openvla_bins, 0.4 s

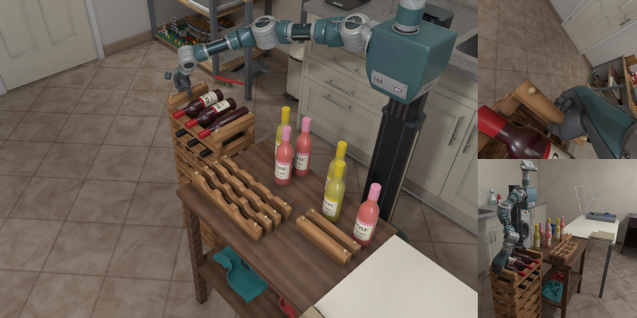R -224 -286 1912, 29 71 64, -65 -35 67, 23, tips 16 30 125, 24 69 125, 4 67 124, -13 73 122, -28 75 109. Base. Camera 1146, -1 -74 -67

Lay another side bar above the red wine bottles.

129 128 128 128 128 128 76 127 110 133 129 138 130 127 138 130 128 131 128 128 130 128 128 128 128
